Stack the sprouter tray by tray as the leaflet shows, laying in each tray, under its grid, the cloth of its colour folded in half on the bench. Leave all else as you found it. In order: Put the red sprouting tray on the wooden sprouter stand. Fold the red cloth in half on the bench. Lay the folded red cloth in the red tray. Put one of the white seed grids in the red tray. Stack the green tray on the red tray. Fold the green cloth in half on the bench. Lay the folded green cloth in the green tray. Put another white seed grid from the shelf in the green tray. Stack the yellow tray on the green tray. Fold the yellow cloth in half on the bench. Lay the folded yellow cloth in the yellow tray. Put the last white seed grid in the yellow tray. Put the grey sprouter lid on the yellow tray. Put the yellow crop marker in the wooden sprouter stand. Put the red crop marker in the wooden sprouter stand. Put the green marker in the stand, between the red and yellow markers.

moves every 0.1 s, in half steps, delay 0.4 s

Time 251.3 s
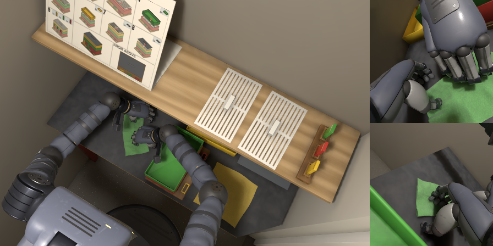C570 R466845353500600501403499524050t515514624i521581625m504579625r487580622l473582609e529767289 L461845381500600501400500492050t515485624i521421625m504421625r488420622l472418609e386792323

Rt500504500i500495500m500495500r500495500l500495500 Lt500495500i500505500m500504500r500505500l500504500
Rt500504500i500495500m500495500r500494500l500495500 Li500505500m500504500r500505500l500504500
Rm500495500r500494500l500495500 L502506499t500495500i500505500m500504500r500505500l500504500
Rt500504500i500495500m500495500r500494500l500495500 Li500506500m500504500r500505500l500505500
Rt500504500i500495500m500495500r500494500l500495500 Lt500494500i500506500m500504501r500505500l500505500
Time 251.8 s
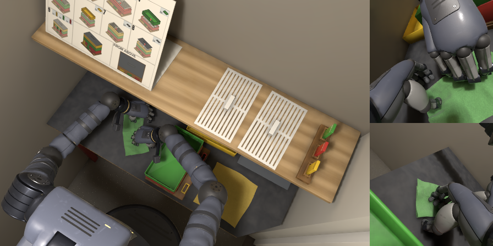C570 R465845353499600501403499524043t515519624i521578625m504575625r487575622l472577609e529767289 L461845381500600500400500492044t515484624i521426625m504426625r488425622l472422609e386792323

Rt500504500i500495500m500495500r500494500l500495500 Lt500493500i500506500m500504501r500505500l500505500
Rt500504500i500494500m500495500r500494500l500495500 Li500506500m500505500r500505500l500505500
R506510499t499504500i500494500m500495500r500494500l500495500 Lt500498500i500506500m500506500r500505500l500505500
Rt499504500i500494500m500495500r500494500l500495500 Li500506500m500506500r500505500l500506500
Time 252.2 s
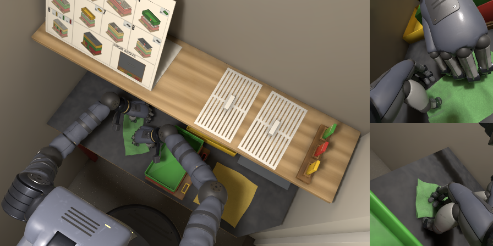C570 R465845353499600501403499524035t515523624i521576626m504570625r487567622l472570609e529767289 L461845381499600500400499492038t515484625i521432626m504431625r488431622l472428609e386792323

Rt500505500i500498500m500494500r500494500l500495500 Li500506500m500506500r500505500l500506500
Rt500505500m500494500r500494500l500495500 Li500506500m500506500r500505500l500506500
Rt500505500m500494500r500494500l500495500 Li500506499m500506499r500505500l501506500
Rt500505500i500498499m500494499r500494500l500495500 Li500507499m500506499r500505500l501506500
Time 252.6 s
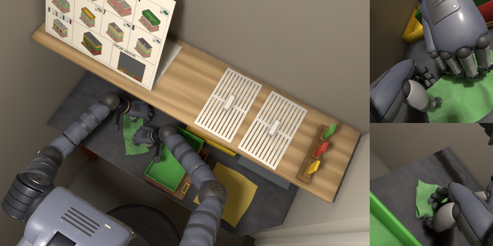C570 R465845353499600501403499524027t515528624i521573626m504566626r487560622l472564609e529767289 L461845381499600500400499492030t515483625i521439626m504437626r488438622l472434609e386792323

Rt500505500m500499499r500494499l500495500 Li500506499m500506499r500505500l500506500
Rt500505500r500495499l501495500 L502508499m500505500r500505500l500506500
Rt500505500l501494500 Li500504499m500504500r500505500l500506500
Rt500505500i500501500l501495500 Lm500504500r500505500l500505500
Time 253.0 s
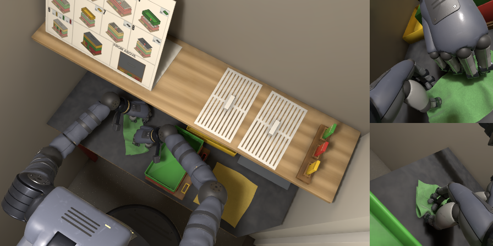C570 R465845353499600501403499524018t515533625i521572626m504561626r487553622l472558609e529767289 L461845381499600500400499492023t515483625i521447625m504444625r488444622l472442609e386792323

Rt500506499 L500508500t501490499i500499500m501500500r500504500
Rt500507499 Lt501484498i500501500m500501500
R502508499t500507499l500499500 Lt501480497i499503499m500502499
Lt501481497i499506498m500503499
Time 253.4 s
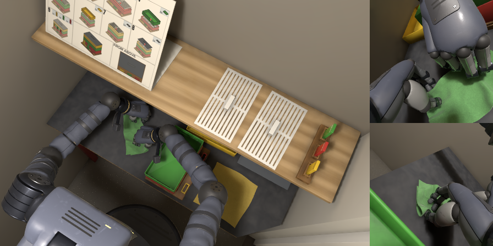C570 R465845353500600501403499524014t515537625i521572625m504561625r487547621l472552609e529767289 L461845381499600501400499492018t514484625i521452625m504449625r488449622l472448610e386792323

Rt500506499 Lt501486497i499506498m500504499
Rt500501499r500515500l499510500
Rt500505498i500497500m500499500l500515500 Lt501490498i500505498m500503500
Rt501509496i500495499m500497499
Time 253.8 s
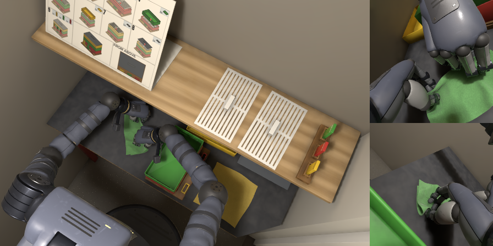C570 R466845353500600501403500524009t515543625i521573625m504561625r487547621l473549609e529767289 L461845381499600501400499492004t515472624i520454624m504452625r487453622l472451610e386792323

R504510500
R504510500 Lt501489497
Ri500497500 L502508499
hold
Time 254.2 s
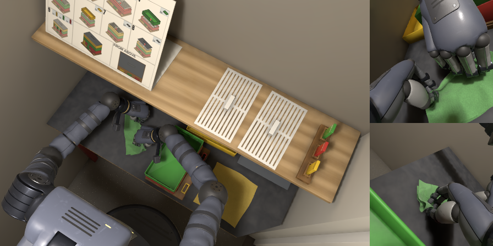C570 R465845353500600501403500524004t516547623i521572625m504560625r487559621l472559609e529767289 L461845381500600500400500492000t515469624i520455624m504455625r487453622l472451610e386792323

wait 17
L502506499
hold
hold
hold
R504500500 L500496500
R503488498e507498500 L500484500
R500472500499502498500t499502499e512496497 L498468501499502498500
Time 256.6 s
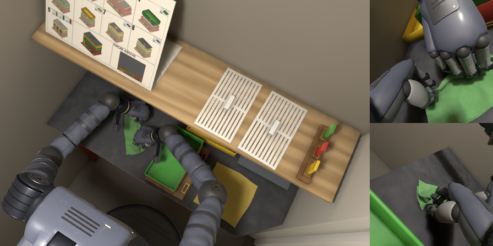C570 R465845353499600501403499524000t517551622i521570625m504560624r487562621l473564609e529767289 L461845381500600500400500492000t515468624i521455624m504455625r488453622l472451610e386792323

R496458500499506498500e516488500 L497456499499504498500
R493450500499508498500 L496450498500508496500
R489452497499510498500 L500450496500512493500
R488454495500512500500 L500454496499512491500
R487454494500512500500 L500456496498512492500
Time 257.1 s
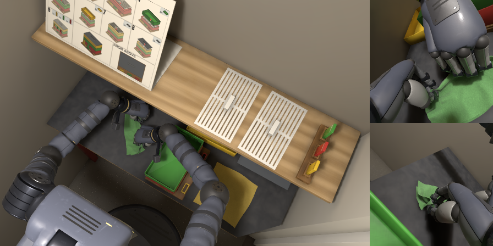C570 R466842353500600500403500525000t517552621i521568625m504560625r487562621l473564609e531767289 L461842381500600500400500493000t515467624i521455624m504455625r487453622l472451610e385791323

R486454492500512500500 L499454494498514492500
R483454491500512500500 L498454492499514491500
R488456491498512501500 L498458492498514489500
R490458490498514501500e516474504 L499460491497516488500
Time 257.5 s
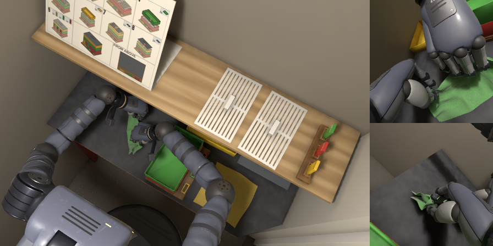C570 R463832353501600500405501532000t517551621i521568625m504559625r487562621l473564609e535762289 L461831380505600500400505500000t515467624i521455624m504455625r488453622l472451610e382789325

R490462490500516500500e516472504 L501462490496518486500
R490464490500516500500e514474504 L505462488497518483500
R491464489500516500500 L506464487494518482500
R492466486500516500500 L508466486494518482500
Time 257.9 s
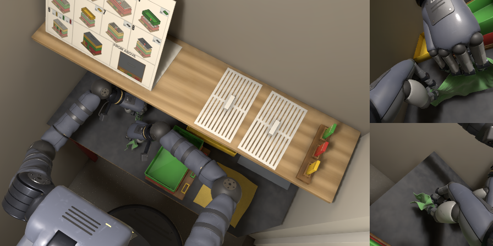C570 R460822351501600499408501540000t517551621i521568625m504559625r487562621l473564609e539757290 L461822379511599498401511510000t515467624i521455624m504455625r488453622l472451610e380787327

R492466486500516500500 L512468484494518482500
R492466486500516500500 L512470481494518482500
R495466487500516500500 L515468482494518482500
R495466487500514500500 L515468482494516482500
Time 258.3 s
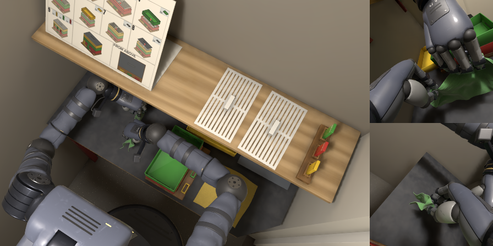C570 R458814349501600499414501551000t517551621i521568625m504559625r487562621l473564609e542751291 L462813376522597493405523523000t515467624i521455624m504455625r488453622l472451610e380786329

R500466484500512500500 L517468481494514482500
R506466483500512500500 L520468479493510483500
R512468481500510500500 L524468477491508484500
R515470482498508501500 L525470476492508486500
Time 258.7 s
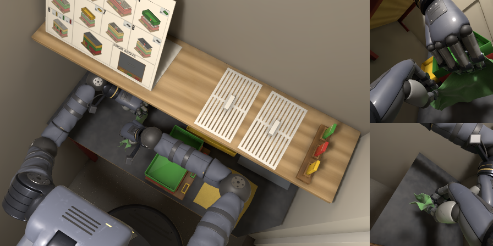C570 R457807346501600500421501561000t517551621i521568625m504559625r487562621l473564609e544749291 L465806372534593486413536534000t514467623i521455624m504455625r488453622l472451610e383786330

R514476485500506500500 L521476481494506490500
R510482490500504500500 L515484487496504493500
L508492493
R502498499 L503498498499500498500
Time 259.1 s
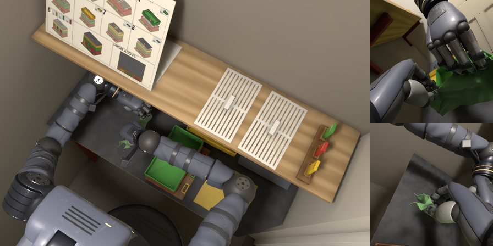C570 R458799342501600500426501567000t517551621i521568625m504559625r487562621l473564609e547746290 L469799368544587478422549539000t514467623i521455624m504455625r488453622l472451610e386787330

L500500500
hold
hold
R500500500500502500500
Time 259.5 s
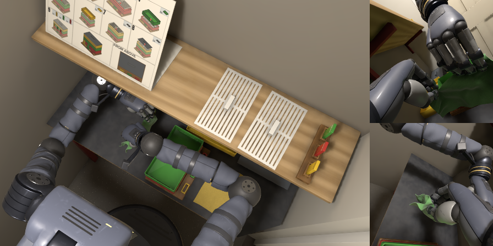C570 R460795340500600500429500570000t517551621i521568625m504559625r487562621l473564609e550745288 L473795364548584474426554540000t514467623i521455624m504455625r488453622l472451610e388788329

R502500499 L502500499
R508498493500500500500 L510498494
R518496487500498500500e519490489 L521498488
R532494479 L535496480
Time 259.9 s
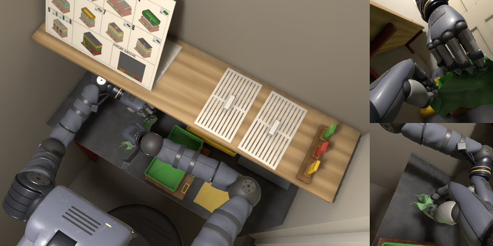C570 R460796340500600499429501570000t517551621i521568625m504559625r487562621l473564609e550745288 L473795364548584474426555539000t514467623i521455624m504455625r488453622l472451610e389788329

R543494475500498500500 L544496472
R546496471 L547496470502498499500
R546498471500498500500 L547500470
R544500472500496500500 L547500473
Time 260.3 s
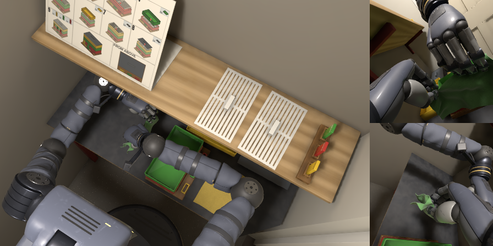C570 R463795338500600499428501570000t517551621i521568625m504559625r487562621l473564609e552744287 L476795363548584474426555539000t514467623i521455624m504455625r488453622l472451610e390788329

R545500474 L547500473500500500500
R547502473 L548500472501500502500
R548504472 L548502472
R548506472e535492452 L547506473501500502500
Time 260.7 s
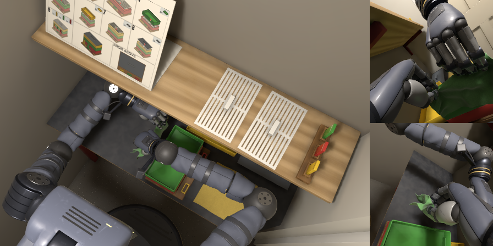C570 R473794332500600500428500569000t517551621i521568625m504559625r487562621l473564609e560743280 L486795357548584475426554539000t514467623i521455624m504455625r488453622l472451610e394790328

R545510474e531492454 L547510473502500503500
R538520478e525496460 L540518477504500507500
R531532482e517510465 L531530482505500509500
R521544488e508520474 L521542488506500510500
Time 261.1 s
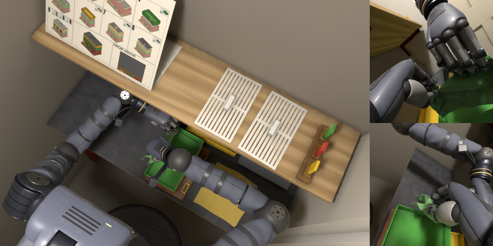C570 R483795326500600500427500568000t517551621i521568625m504559625r487562621l473564609e568742270 L496795351547584475425554540000t514467623i521455624m504455625r488453622l472451610e400792327

R507548496 L510548494507500512500
R488542507 L490542506507498512500
R472530516 L472528516507500512500
R469516518 L469514518505500509500
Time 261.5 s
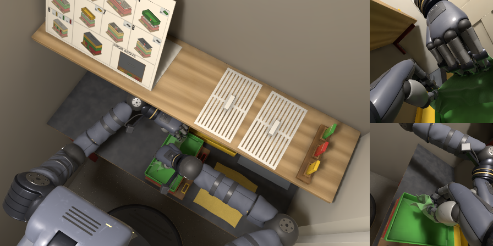C570 R490800322500600500427500568000t517551621i521568625m504559625r487562621l473564609e573742261 L504800346543588478423548541000t514467623i521455624m504455625r488453622l472451610e406792326

R474506515 L474506515
R484500509 L485502506501500502500
hold
hold
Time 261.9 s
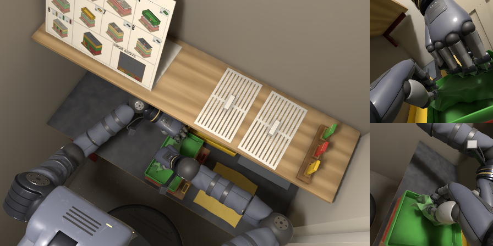C570 R487808324500600499427501568000t517551621i521568625m504559625r487562621l473564609e571747263 L501808348535592482419539543000t514467623i521455624m504455625r488453622l472451610e405792326

hold
hold
R496498500 L495498503502500503500
R491498505 L492496507503500510500
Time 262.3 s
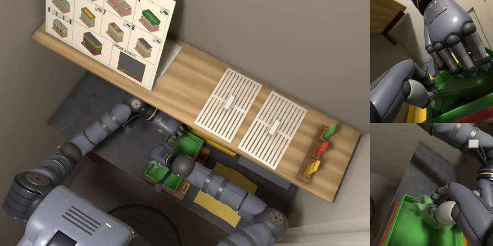C570 R485809325500600499427501568000t517551621i521568625m504559625r487562621l473564609e569749266 L499809350534593483418538543000t514467623i521455624m504455625r488453622l472451610e403792327

R486496508501500502500 L489494509506500515500
R484496509 L487496510508500518500
R482498508 L486498508511500519500
R482500508499500498500 L488498507511500519500
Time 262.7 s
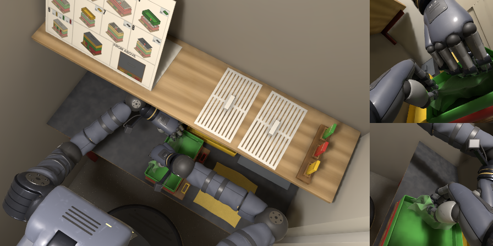C570 R484808325500600500427501568000t517551621i521568625m504559625r487562621l473564609e569749266 L498808350532593484417536544000t514467623i521455624m504455625r488453622l472451610e402791327

R486504508498500497500 L490502506509500520500
R489508509497500495500 L491506505509500520500
R495514503 L497514502509500516500
R502518499496500498500 L502518499506500510500
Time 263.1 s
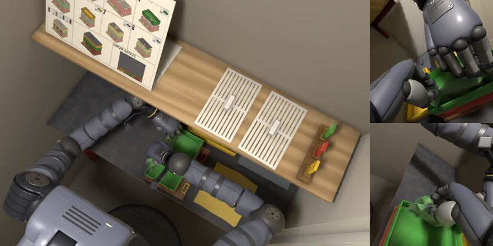C570 R481808327500600500427500568000t517551621i521568625m504559625r487562621l473564609e567749269 L495808352521597489414524545000t514467623i521455624m504455625r488453622l472451610e402789331

R505518497 L506518494503500505500
R505514497499500498500 L506514494502500503500
hold
hold
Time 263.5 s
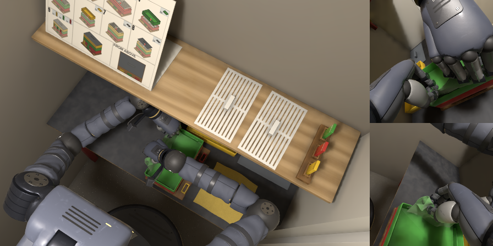C570 R479810329502600498427503568000t517551621i521568625m504559625r487562621l473564609e564750272 L493810353507600496412507546000t514467623i521455624m504455625r488453622l472451610e403786334

hold
hold
R498496501501500502500 L498496501499500498500
R495490503505498504500 L495490503
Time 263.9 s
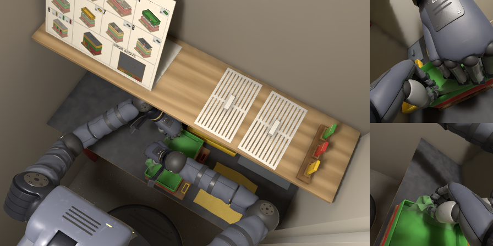C570 R480812328504600497427505568000t517551621i521568625m504559625r487562621l473564609e563751272 L494813352504600498412505546000t514467623i521455624m504455625r488453622l472451610e404786334

R490486503507498508500 L490484506498500497500
R487482505508500509500 L486482508499500494500
R483484507510500510500 L481486511
R480490509511500512500 L481490511499500498500
R484498509510500510500 L483498510
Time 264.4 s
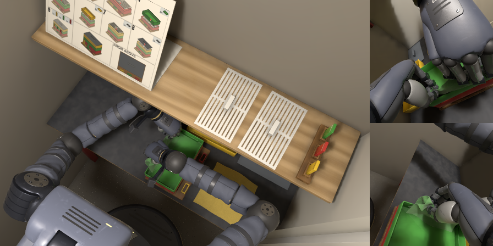C570 R479811329502600499426502568000t517551621i521568625m504559625r487562621l473564609e564751272 L493811353505600497412506546000t514467623i521455624m504455625r488453622l472451610e404786334

R490506506508500509500e501512490 L488504507501500502500
R498514501506500506500e501510490 L497514502502500503500
R505522497 L505522497503500505500
R510524494497500499500 L512522493503500505500
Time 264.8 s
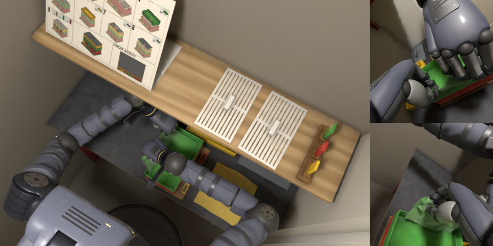C570 R475808331493600506427491567000t517551621i521568625m504559625r487562621l473564609e564753270 L489808355508600496412509546000t514467623i521455624m504455625r488453622l472451610e401786335

R514518492496500498500 L516518491
R512512493498500497500 L514512492501500502500
R510508494498500497500 L509508492
L507502496
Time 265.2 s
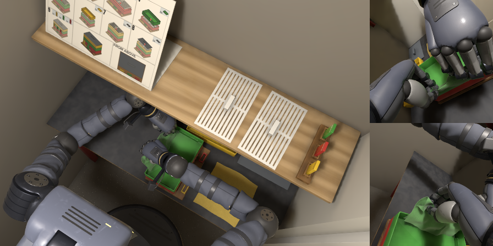C570 R475812331490599509427487567000t517551621i521568625m504560625r487562621l473564609e564756268 L489812355505600498412506546000t514467623i521455624m504455625r488453622l472451610e400786335

R502500499 L503500498
hold
hold
hold
